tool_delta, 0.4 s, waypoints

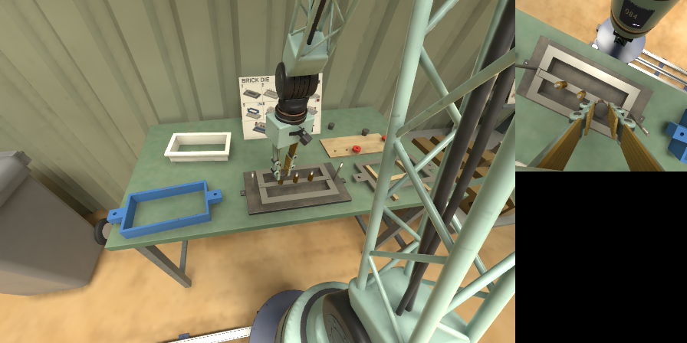R 92 537 486, 0 100 1, -89 0 -46, 32. Base. Head -11 48. Camera 648, 0 74 67, 100 0 0

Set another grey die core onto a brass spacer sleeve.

R499496480500499497519 B500500500
